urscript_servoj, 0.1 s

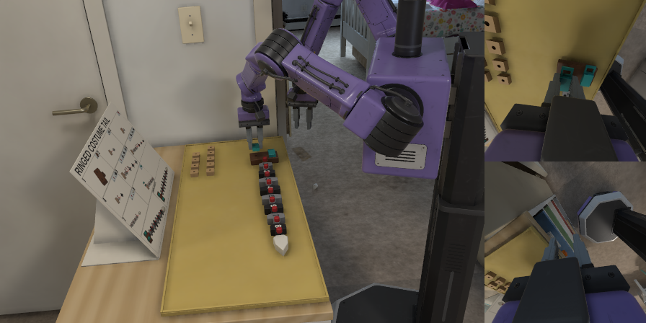R joints 158 -8 -6 136 32 -29 72, 361 -264 857, 0 1 -100, -100 -1 0, 31. L joints 119 -14 47 74 -22 -69 12, 480 -97 854, 0 0 -100, -93 -36 0, 22. Torso joints 686. Base. Camera 59 1128 1500, 32 -82 -48, -94 -32 -8
servoj([2.7622, -0.1412, -0.1032, 2.3700, 0.5522, -0.5041, 1.2611]) # right
rq_move(170) # right
servoj([2.0826, -0.2468, 0.8189, 1.2864, -0.3816, -1.1997, 0.2037]) # left
rq_move(196) # left
set_torso([0.686])
set_base([0.000, 0.000, 0.0000])

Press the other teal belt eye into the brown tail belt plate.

servoj([2.7614, -0.1417, -0.1031, 2.3694, 0.5523, -0.5044, 1.2614]) # right
servoj([2.0833, -0.2453, 0.8182, 1.2887, -0.3821, -1.1984, 0.2030]) # left
rq_move(232) # left
set_base([0.000, 0.000, 0.0009])
